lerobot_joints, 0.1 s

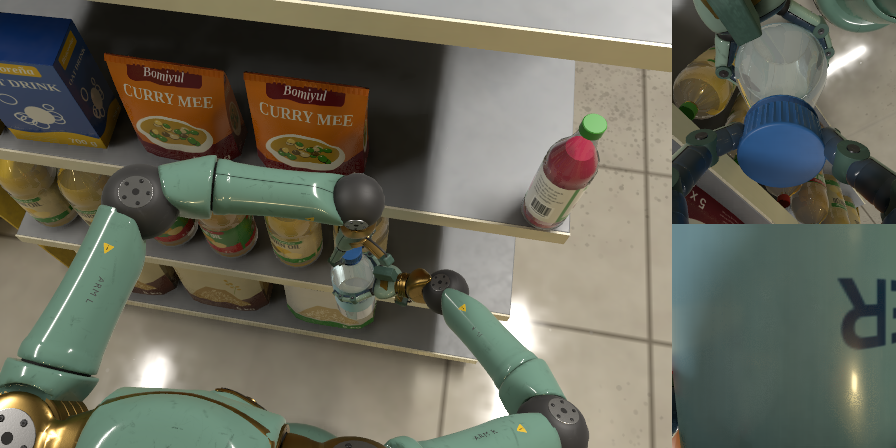R joints 45 58 -73 98 -41 36 -2, 367 -100 999, 16 90 -41, -98 18 0, 53, tips 0 -31 96, 0 32 97. L joints 101 -4 -101 80 -81 82 -135, 362 -112 1108, 2 5 -100, -79 61 1, 27, tips 0 18 95, 0 -20 96. Torso joints 517. Camera 7 -177 1972, 41 10 -90, 18 -98 -3
{"right_j1.pos": 44.8, "right_j2.pos": 58.5, "right_j3.pos": -73.5, "right_j4.pos": 97.7, "right_j5.pos": -40.6, "right_j6.pos": 36.2, "right_j7.pos": -1.8, "right_grip.pos": 64, "right_thumb_x.pos": 0.0, "right_thumb_y.pos": -31.3, "right_thumb_z.pos": 95.6, "right_index_x.pos": 0.0, "right_index_y.pos": 32.5, "right_index_z.pos": 96.6, "left_j1.pos": 100.6, "left_j2.pos": -3.8, "left_j3.pos": -101.2, "left_j4.pos": 80.1, "left_j5.pos": -80.8, "left_j6.pos": 82.4, "left_j7.pos": -135.3, "left_grip.pos": 32, "left_thumb_x.pos": 0.0, "left_thumb_y.pos": 18.3, "left_thumb_z.pos": 95.3, "left_index_x.pos": 0.0, "left_index_y.pos": -19.5, "left_index_z.pos": 96.0, "t1.pos": 516.9}

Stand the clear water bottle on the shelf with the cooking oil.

{"right_j1.pos": 44.8, "right_j2.pos": 58.6, "right_j3.pos": -73.4, "right_j4.pos": 97.7, "right_j5.pos": -40.7, "right_j6.pos": 36.6, "right_j7.pos": -2.3, "right_grip.pos": 46, "right_thumb_x.pos": 0.0, "right_thumb_y.pos": 1.5, "right_thumb_z.pos": 85.2, "right_index_x.pos": 0.0, "right_index_y.pos": -16.2, "right_index_z.pos": 71.7, "left_j1.pos": 100.6, "left_j2.pos": -3.7, "left_j3.pos": -101.1, "left_j4.pos": 80.1, "left_j5.pos": -80.8, "left_j6.pos": 82.6, "left_j7.pos": -136.0, "left_grip.pos": 14, "left_thumb_x.pos": 0.0, "left_thumb_y.pos": -10.8, "left_thumb_z.pos": 77.9, "left_index_x.pos": 0.0, "left_index_y.pos": 20.8, "left_index_z.pos": 65.4, "t1.pos": 517.0}
